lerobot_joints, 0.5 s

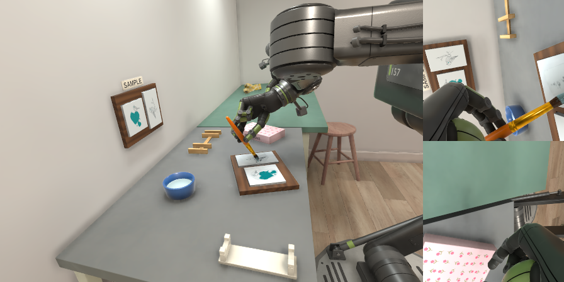R joints 69 91 -71 114 -64 80 -10, 362 -342 120, 50 64 -59, -71 -8 -70, 8, tips 15 30 125, 16 63 125, 7 44 75, -10 40 66, -22 39 59. L joints 93 -2 -108 106 36 -109 56, 461 -8 112, 42 70 -57, -85 52 0, 8, tips 16 -34 124, 25 -56 125, 6 -58 125, -10 -43 56, -22 -42 51. Torso joints 282. Base. Camera 433 568 341, 18 -91 -38, -98 -15 -11
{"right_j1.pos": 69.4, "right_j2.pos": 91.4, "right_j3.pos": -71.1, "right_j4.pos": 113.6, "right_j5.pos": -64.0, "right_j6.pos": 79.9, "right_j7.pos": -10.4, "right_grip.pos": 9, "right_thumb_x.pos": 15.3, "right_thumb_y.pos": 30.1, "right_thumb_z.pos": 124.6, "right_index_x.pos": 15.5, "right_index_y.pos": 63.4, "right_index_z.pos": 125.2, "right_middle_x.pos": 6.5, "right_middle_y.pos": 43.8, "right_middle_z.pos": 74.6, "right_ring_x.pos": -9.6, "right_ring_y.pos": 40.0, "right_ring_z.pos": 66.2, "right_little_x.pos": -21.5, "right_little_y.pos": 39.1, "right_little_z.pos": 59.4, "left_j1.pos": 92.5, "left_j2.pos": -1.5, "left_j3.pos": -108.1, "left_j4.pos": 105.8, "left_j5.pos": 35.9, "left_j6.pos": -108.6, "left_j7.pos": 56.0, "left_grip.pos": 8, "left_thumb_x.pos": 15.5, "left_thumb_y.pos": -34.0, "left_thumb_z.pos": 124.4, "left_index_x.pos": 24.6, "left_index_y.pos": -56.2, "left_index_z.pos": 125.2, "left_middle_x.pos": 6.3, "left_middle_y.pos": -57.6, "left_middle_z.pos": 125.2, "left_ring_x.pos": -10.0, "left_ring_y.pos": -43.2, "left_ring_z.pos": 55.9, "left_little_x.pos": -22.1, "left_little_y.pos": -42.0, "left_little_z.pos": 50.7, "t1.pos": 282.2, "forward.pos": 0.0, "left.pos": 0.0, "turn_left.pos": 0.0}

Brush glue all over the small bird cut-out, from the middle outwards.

{"right_j1.pos": 69.2, "right_j2.pos": 91.4, "right_j3.pos": -71.2, "right_j4.pos": 113.5, "right_j5.pos": -64.1, "right_j6.pos": 79.7, "right_j7.pos": -10.6, "right_grip.pos": 9, "right_thumb_x.pos": 15.2, "right_thumb_y.pos": 30.5, "right_thumb_z.pos": 124.3, "right_index_x.pos": 15.4, "right_index_y.pos": 63.8, "right_index_z.pos": 125.2, "right_middle_x.pos": 6.5, "right_middle_y.pos": 43.7, "right_middle_z.pos": 74.6, "right_ring_x.pos": -9.6, "right_ring_y.pos": 40.1, "right_ring_z.pos": 66.4, "right_little_x.pos": -21.4, "right_little_y.pos": 39.1, "right_little_z.pos": 59.5, "left_j1.pos": 93.4, "left_j2.pos": 0.6, "left_j3.pos": -107.0, "left_j4.pos": 109.7, "left_j5.pos": 36.5, "left_j6.pos": -110.5, "left_j7.pos": 56.2, "left_grip.pos": 0, "left_thumb_x.pos": 18.1, "left_thumb_y.pos": -50.6, "left_thumb_z.pos": 118.5, "left_index_x.pos": 21.7, "left_index_y.pos": -47.6, "left_index_z.pos": 121.6, "left_middle_x.pos": 5.7, "left_middle_y.pos": -50.1, "left_middle_z.pos": 121.4, "left_ring_x.pos": -10.2, "left_ring_y.pos": -43.0, "left_ring_z.pos": 55.8, "left_little_x.pos": -21.7, "left_little_y.pos": -42.1, "left_little_z.pos": 50.7, "t1.pos": 282.6, "forward.pos": 0.0, "left.pos": 0.0, "turn_left.pos": 0.0}
